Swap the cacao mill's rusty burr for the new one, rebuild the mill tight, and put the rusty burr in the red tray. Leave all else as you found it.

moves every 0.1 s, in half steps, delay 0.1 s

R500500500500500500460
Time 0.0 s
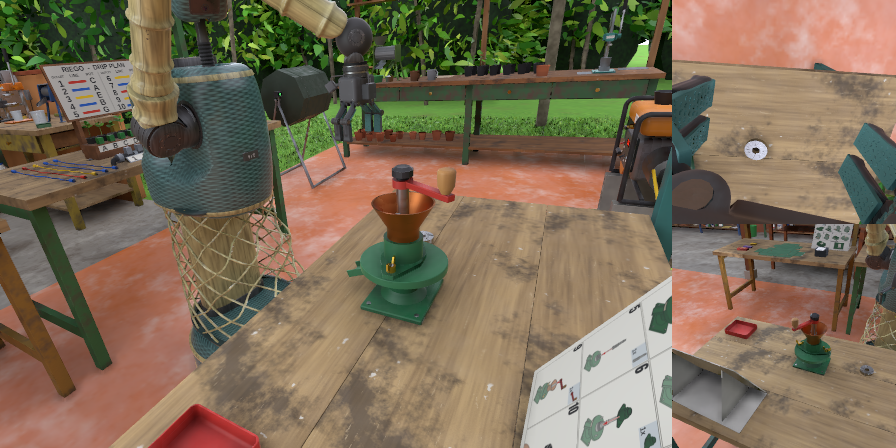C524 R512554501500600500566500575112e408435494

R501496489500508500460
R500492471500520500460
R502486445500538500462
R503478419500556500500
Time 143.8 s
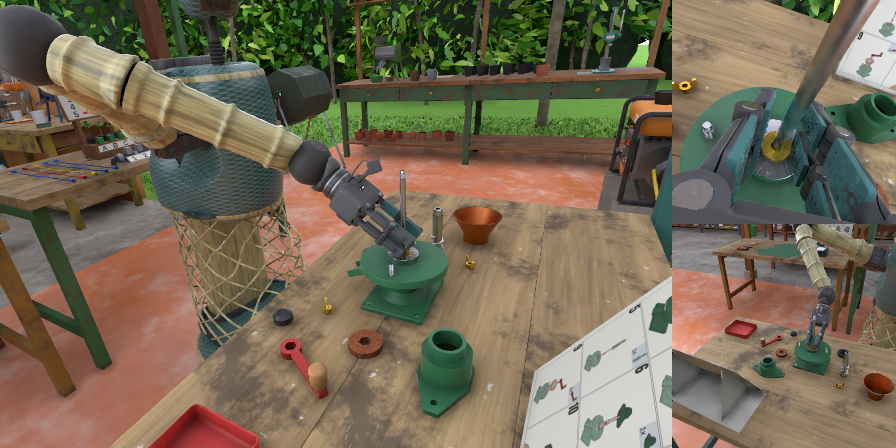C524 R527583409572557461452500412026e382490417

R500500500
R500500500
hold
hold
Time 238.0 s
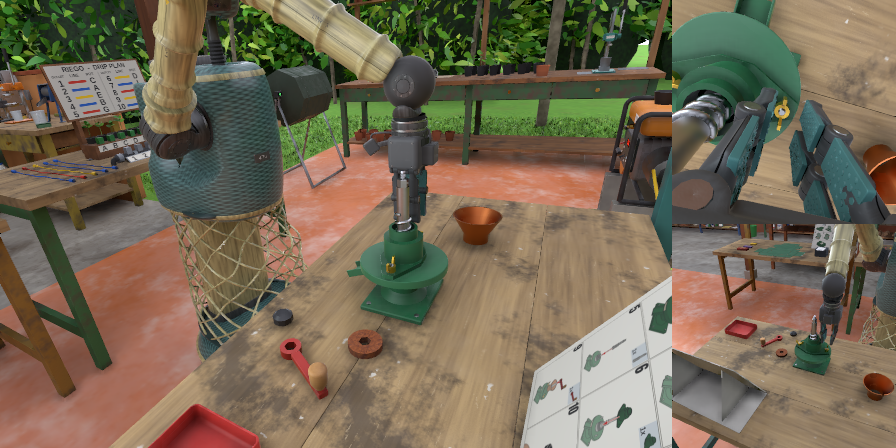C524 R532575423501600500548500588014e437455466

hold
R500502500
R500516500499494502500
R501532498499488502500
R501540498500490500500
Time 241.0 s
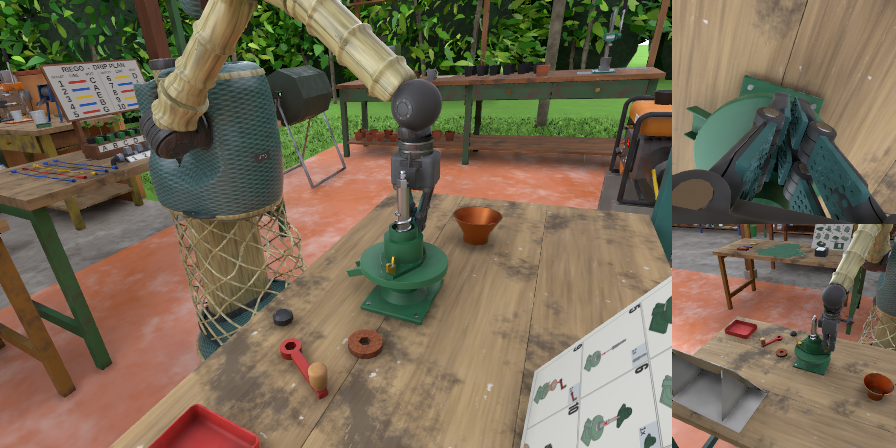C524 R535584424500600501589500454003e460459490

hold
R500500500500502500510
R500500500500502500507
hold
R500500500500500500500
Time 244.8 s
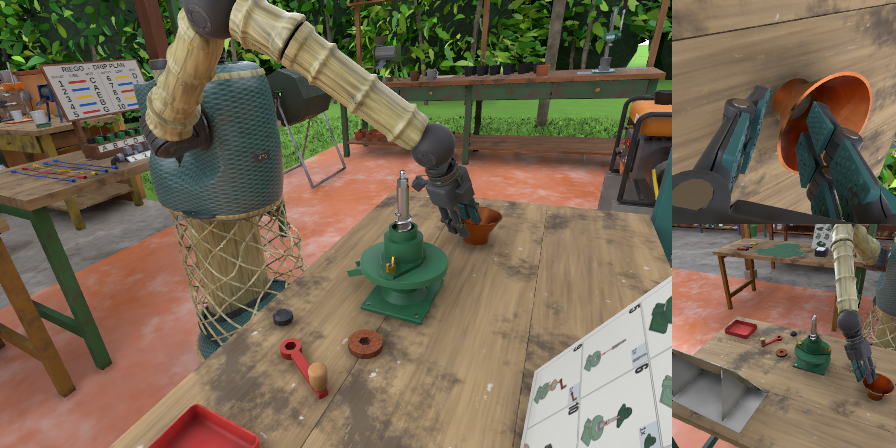C524 R568598455539587529570451552036e448478452

hold
hold
hold
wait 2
R496482498
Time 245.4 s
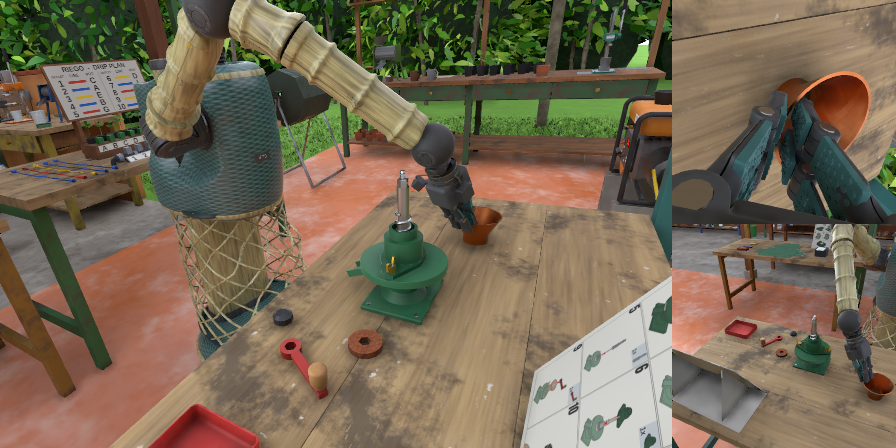C524 R568598455539587529570451552008e448478452

R491460491500502500500
R475434477503506499500
R456420461503508499500e436456485
R445408447503510499500e422450483
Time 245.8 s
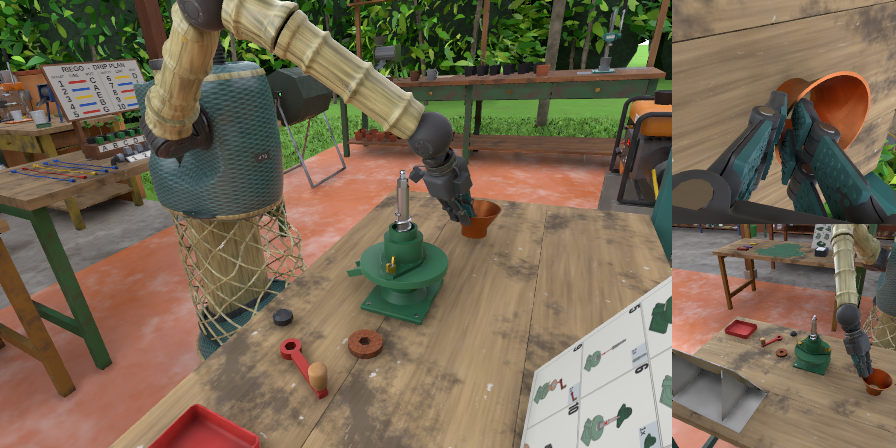C524 R565591452540587529571451550008e444472453

R439404442504510500500e417448489
R438402444505510498500
R436404443505512498500
R435404440504512500500
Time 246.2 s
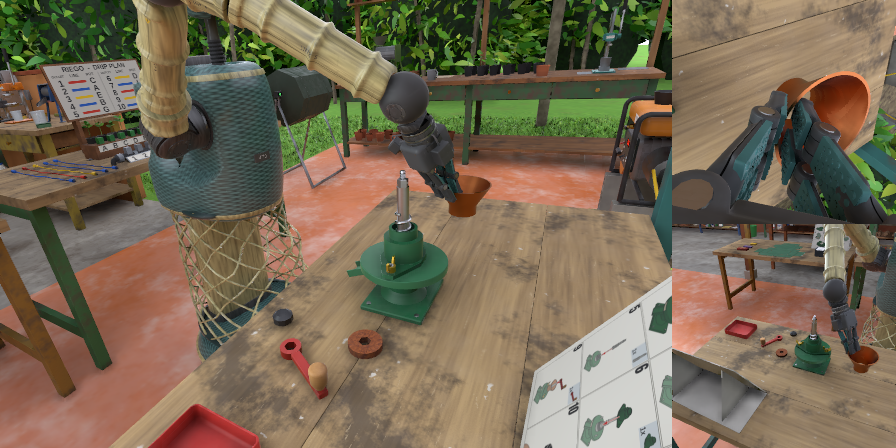C524 R552570440543586528574449543008e426461450

R436404438504510500500
R435406440504512500500
R435408438505512498500
R433408437504512497500
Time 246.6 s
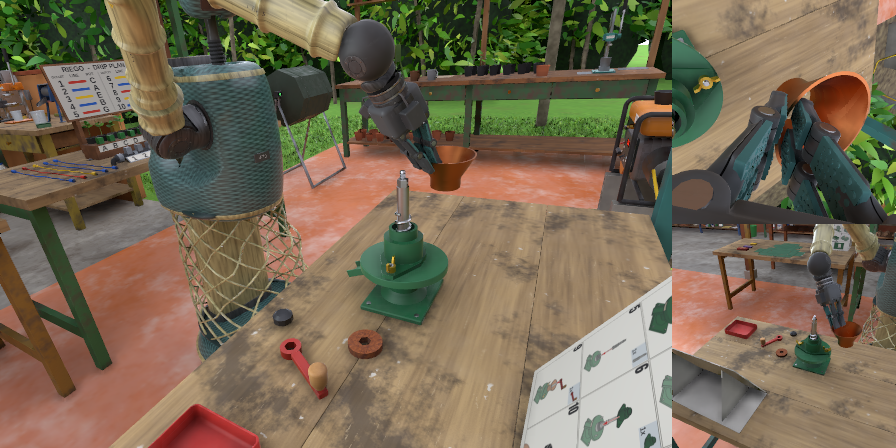C524 R536547425546585526578447533008e404451450

R432412434503512499500
R433424437505512498500
R433442437505512498500
R442470446503510499500
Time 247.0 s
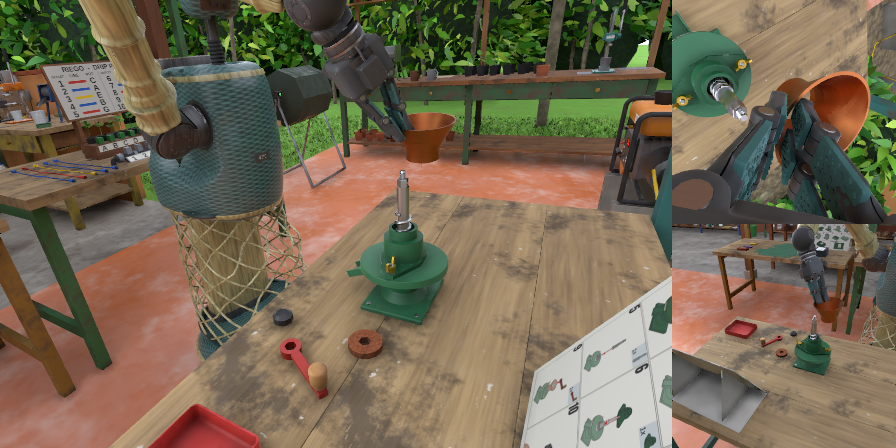C524 R523531413549583525580445525008e392447451

R458496458503508499500
R476532475501506498500
R490562489
R497578496
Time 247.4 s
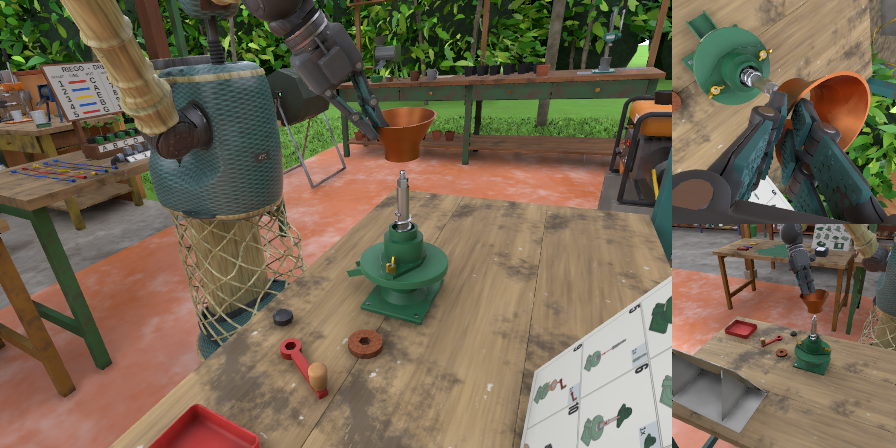C524 R513530403552582523581444519008e384448449

R500582500e504530469
R499586502
R500582500
R499564502
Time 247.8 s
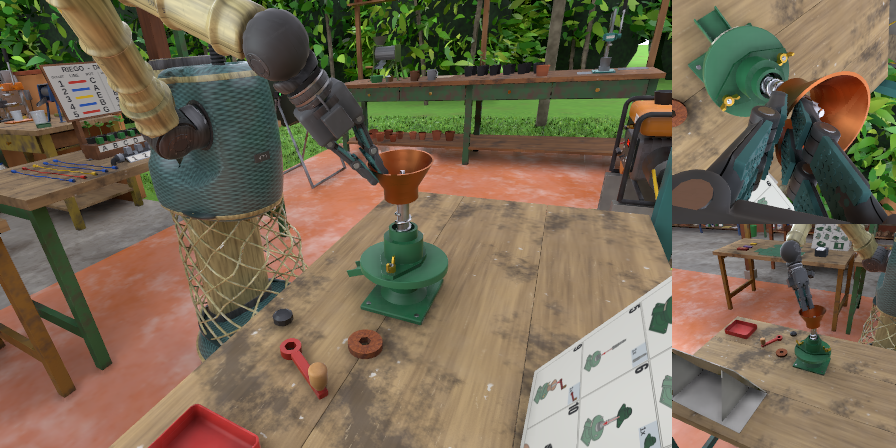C524 R513549403552582523581444519008e385454443

R499542502
R499520502
hold
hold
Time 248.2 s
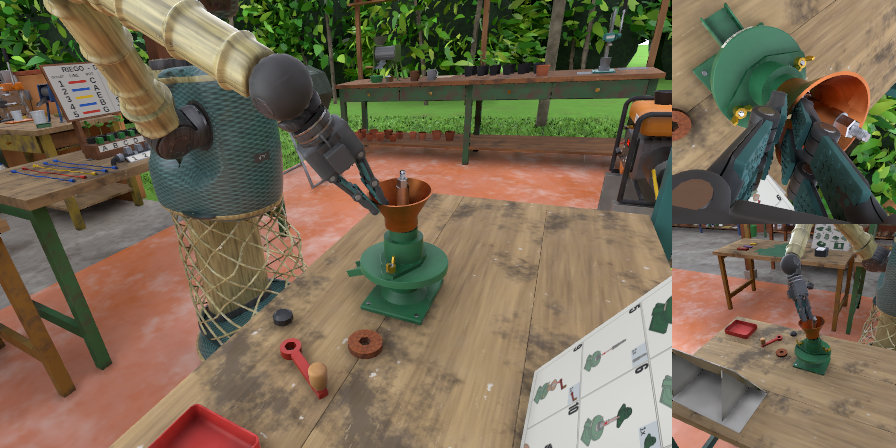C524 R512560403552582523581444519008e387458439

hold
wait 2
R501502503
R501506503
R501508503
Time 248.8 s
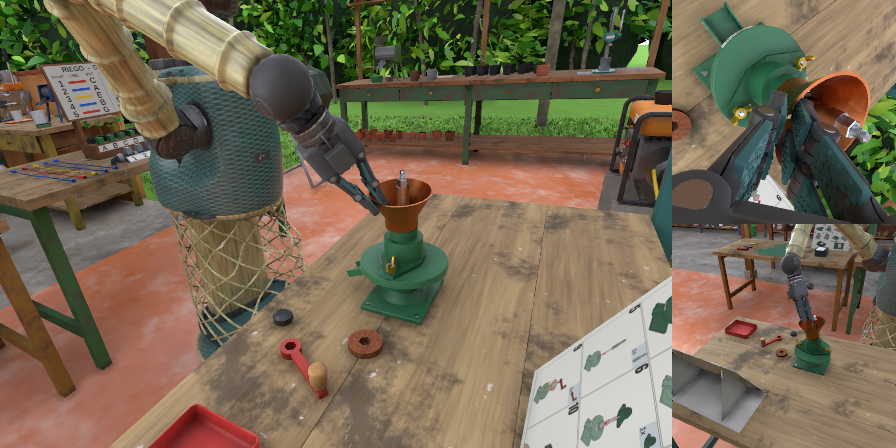C524 R513560403552582523581444519008e387458439

R503504504
R504502506
R505502509
R503502508497500501500
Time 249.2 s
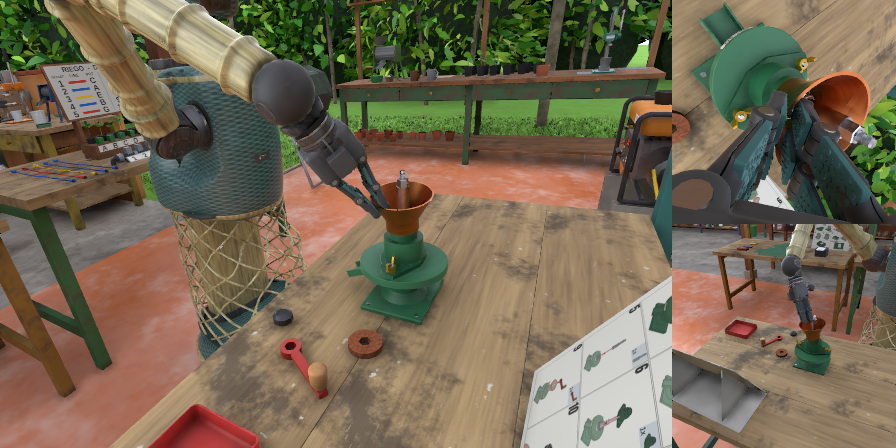C524 R513562403552582523581444519008e388458439

R502502505494500504500
R503502508491500505500
R503504508488500506500
R500506504490500506500
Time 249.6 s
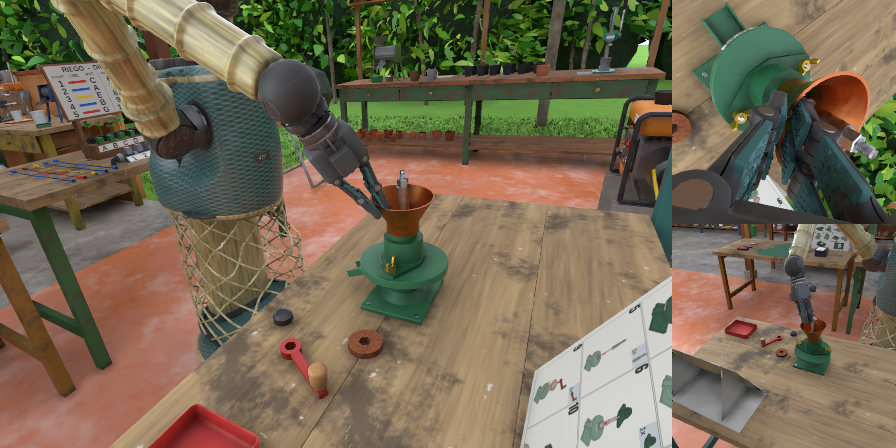C524 R514563405550584519582447521008e391456442

R501506503494500504500
R500508500496500503500
R500510500
R499508502
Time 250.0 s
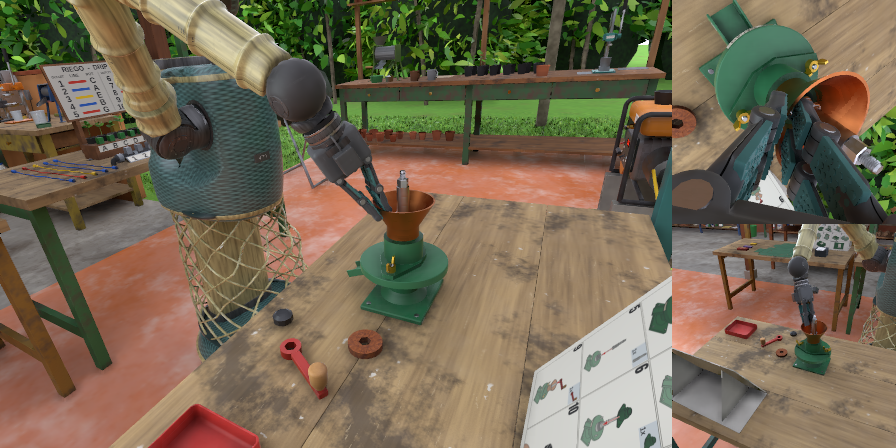C524 R514564405547587514584451524008e394453445

R499504502
hold
hold
R500500500500500500500
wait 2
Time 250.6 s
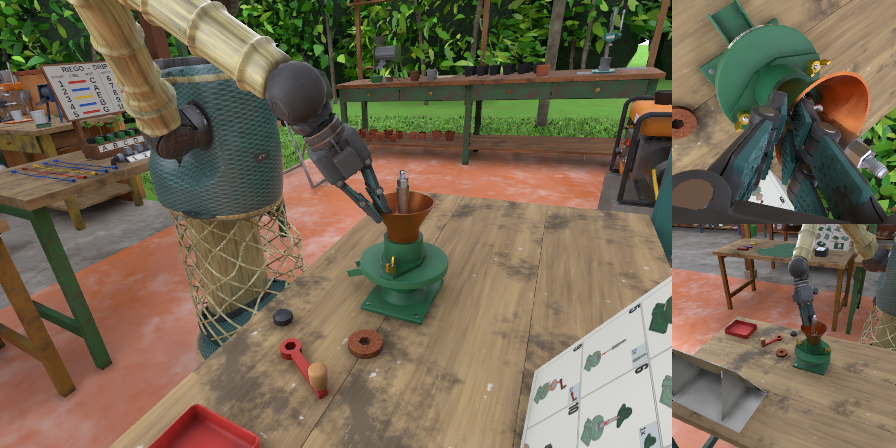C524 R514565405547587514583451524008e394453445

hold
R500498500
hold
hold
hold
R499500502500500500522
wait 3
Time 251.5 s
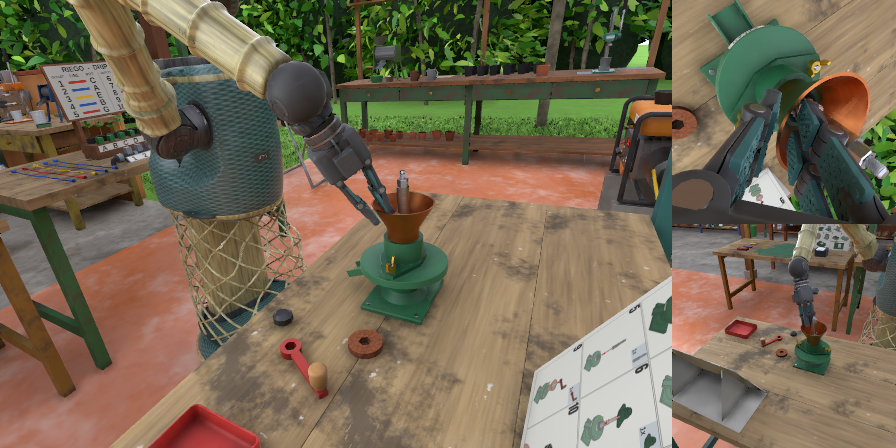C524 R514565405547587514583451524028e394453445

hold
hold
R492486498
R483472494499500502500
R471466491
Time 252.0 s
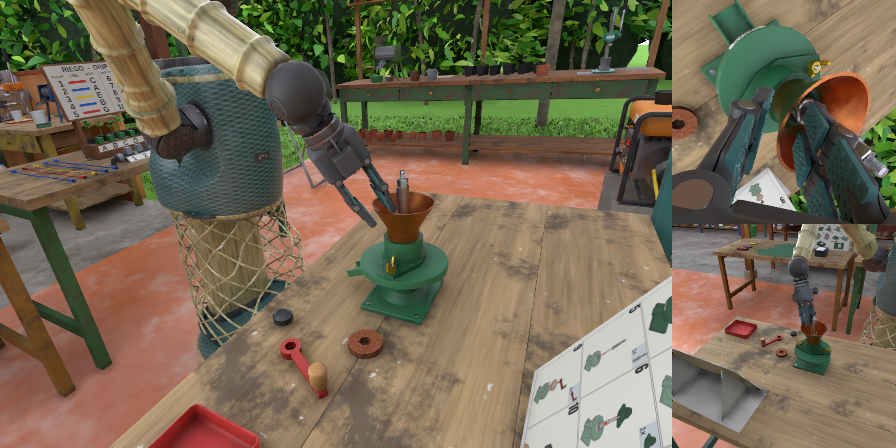C524 R513564405547587514583451524030e393453445

R468470484497498505526
R463498476497494510500
R458528467495492515500
R450556456492488521500
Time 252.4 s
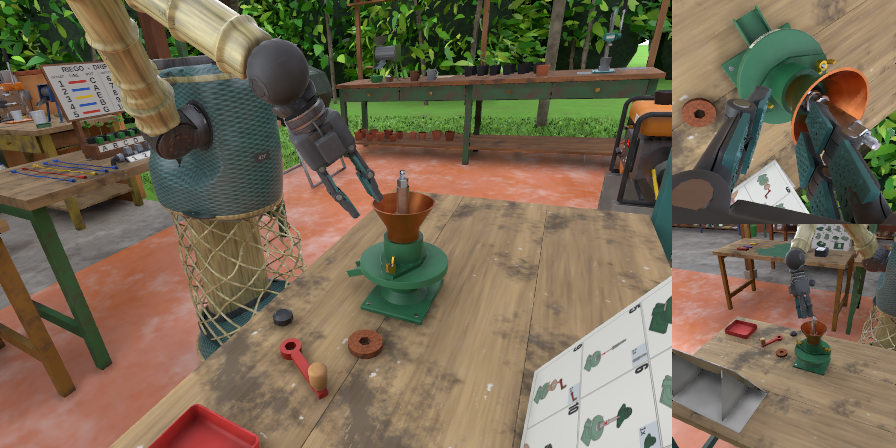C524 R506559401543589514585454527044e390450447

R441570447491486524500
R438580444490486526500
R438582444490486526500
R437584446488486525500
